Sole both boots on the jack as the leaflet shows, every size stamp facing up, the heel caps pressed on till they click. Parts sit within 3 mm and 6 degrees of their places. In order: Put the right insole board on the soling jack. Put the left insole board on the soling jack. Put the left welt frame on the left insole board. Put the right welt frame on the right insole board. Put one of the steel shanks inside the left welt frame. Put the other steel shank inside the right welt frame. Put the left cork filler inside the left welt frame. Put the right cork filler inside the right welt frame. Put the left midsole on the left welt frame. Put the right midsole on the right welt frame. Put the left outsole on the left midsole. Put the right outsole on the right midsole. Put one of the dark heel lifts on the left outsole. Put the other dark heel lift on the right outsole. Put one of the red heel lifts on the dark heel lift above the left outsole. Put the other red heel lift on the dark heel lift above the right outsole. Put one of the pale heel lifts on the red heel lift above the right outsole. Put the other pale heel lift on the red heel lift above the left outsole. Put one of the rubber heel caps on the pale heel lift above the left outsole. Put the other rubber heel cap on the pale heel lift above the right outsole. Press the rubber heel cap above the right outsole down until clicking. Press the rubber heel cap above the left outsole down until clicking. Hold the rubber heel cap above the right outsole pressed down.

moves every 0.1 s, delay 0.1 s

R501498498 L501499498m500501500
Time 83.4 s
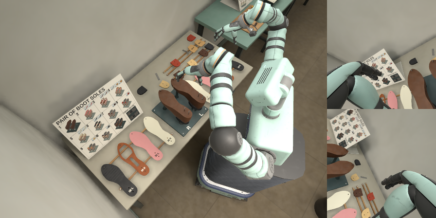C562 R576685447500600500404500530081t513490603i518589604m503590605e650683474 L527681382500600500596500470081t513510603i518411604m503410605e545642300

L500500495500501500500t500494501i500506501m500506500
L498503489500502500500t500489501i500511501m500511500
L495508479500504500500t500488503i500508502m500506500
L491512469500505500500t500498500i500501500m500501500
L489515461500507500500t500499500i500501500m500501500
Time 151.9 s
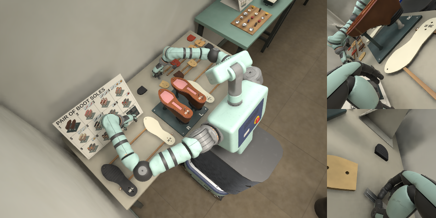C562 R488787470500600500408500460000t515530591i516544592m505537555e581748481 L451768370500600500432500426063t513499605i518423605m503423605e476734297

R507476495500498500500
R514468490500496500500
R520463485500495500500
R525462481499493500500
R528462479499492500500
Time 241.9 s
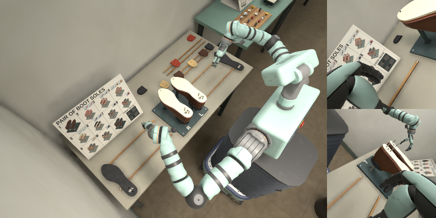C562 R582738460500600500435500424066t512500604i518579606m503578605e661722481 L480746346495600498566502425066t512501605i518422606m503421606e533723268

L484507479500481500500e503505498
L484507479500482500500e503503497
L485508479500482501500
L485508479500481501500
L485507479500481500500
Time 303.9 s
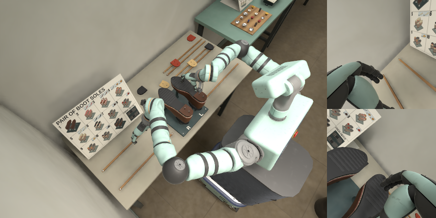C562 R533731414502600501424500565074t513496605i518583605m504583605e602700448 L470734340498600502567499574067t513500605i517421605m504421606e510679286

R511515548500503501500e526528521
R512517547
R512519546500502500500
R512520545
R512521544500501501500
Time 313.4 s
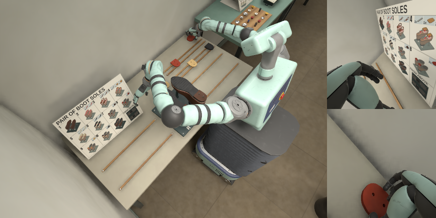C562 R552787562500600500424500565032t513509593i513570593m506536560e637737515 L469734392498600502567500574067t513500605i517421605m504421606e508679338

R502496499t501505499i500495499
R501495500m500500499
R501493500t501506499i501494499
R501492499t500507499i501493498
R501492499
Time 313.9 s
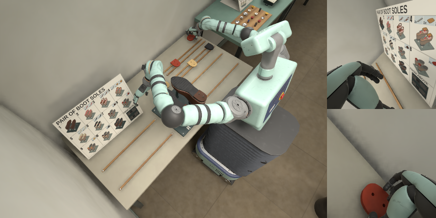C562 R552784563500600500424500565031t513509593i513569593m506536559e637736515 L469734392498600502567500574067t513500605i517421605m504421606e508679338

R501491499t500508499i501492498m500500499
R501490499
R501490499t500510499i501490498
R501492499
R501495499t500511498i501489497m500501499
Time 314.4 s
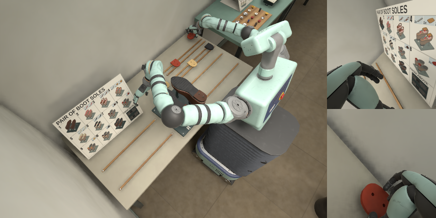C562 R552780563500600500424500565031t513509593i513569593m506536558e638734516 L469734392498600502567500574067t513500605i517421605m504421606e508679338

R501497499
Rt500513498i501488497
Ri502487496m500500499
R501498499t500514497i502486496
R502497498500498500500
R503497496500496500500t501516497i502485496m500500499
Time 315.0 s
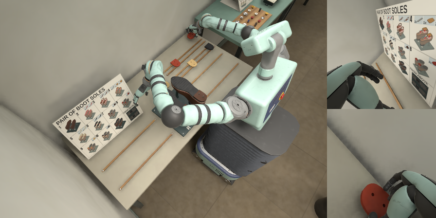C562 R552780562500600500423500564032t513509593i513569593m506537556e638734516 L469734392498600502567500574067t513500605i517421605m504421606e508679338

R504496493500494500500
R505495491500492500500t501517496i503484495
R506495490500490500500
R506494489500489500500t500519495i502482494m500500499
R506494488499488500500
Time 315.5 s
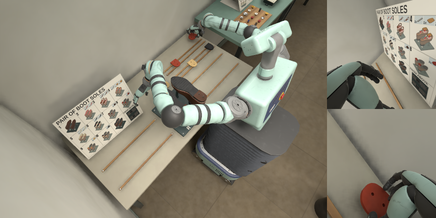C562 R555778558500600500414500550032t513509593i513569593m506537555e643734517 L469734392498600502567500574067t513500605i517421605m504421606e508679338

R506495489499488500500
R506496489500488500500t501520495i503480494
R507496488500488500500t501521494i504480493m500500499
R507496488500489500500
R506496488500489500500t500522493i503479492
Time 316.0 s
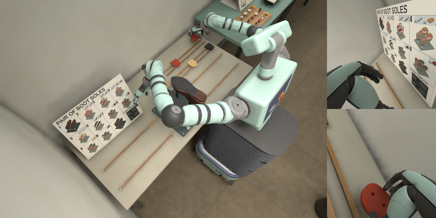C562 R558776552500600500404500530031t514509593i514570593m506537554e648734518 L469734392498600502567500574067t513500605i517421605m504421606e508679338

R506497488499488500500
R507497489499488500500t501523493i503477491
R507497489500488500500
R506498488500488500500t500522493i503478492m500501499
R506498488500489500500t500521494i502479493
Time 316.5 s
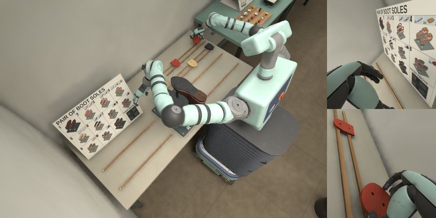C562 R561776546500600500400500507031t514510593i514570593m506537554e652735518 L469734392498600502567500574067t513500605i517421605m504421606e508679338

R506498488500489500500t500520494i502480493
R506498488499488500500
R506499489499488500500t501523492i503477491
R507499489500488500500t501522493i503478492
R506499489500489500500t501521494i503479493
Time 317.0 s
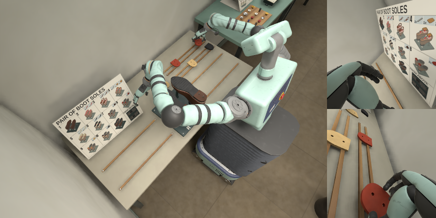C562 R564776539500600500401500484032t514510593i513570593m506538553e654736517 L469734392498600502567500574067t513500605i517421605m504421606e508679338

R506499489500489500500
R506499489500488500500t500520494i503480494
R506499489500488500500
R506499489500489500500t500519494
R506499489499489500500
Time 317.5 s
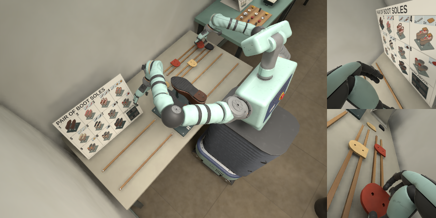C562 R567776534499600500407500463032t514510593i514570593m506538553e655736517 L469734392498600502567500574067t513500605i517421605m504421606e508679338

R505499489499488500500
R505499489500488499500
R506499490500488499500
R506499490500489500500
R505499490500489500500
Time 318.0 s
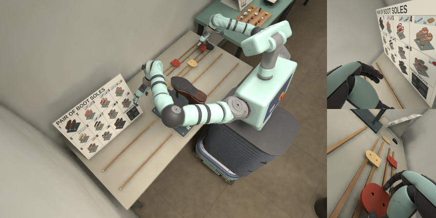C562 R570777528500600500418500443032t514510593i514570593m506538553e655737517 L469734392498600502567500574067t513500605i517421605m504421606e508679338

R505499490500488500500
R505500490500488500500
R505501490500490500500
R505501492500491500500
R504501494500493500500
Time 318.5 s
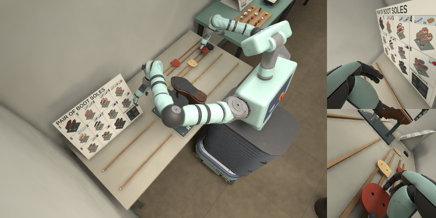C562 R572777524500600500430500429032t514510593i514570593m506538553e654737517 L469734392498600502567500574067t513500605i517421605m504421606e508679338

R502501496499496500500
R502501498499498500500
R501499499500499500500
hold
hold
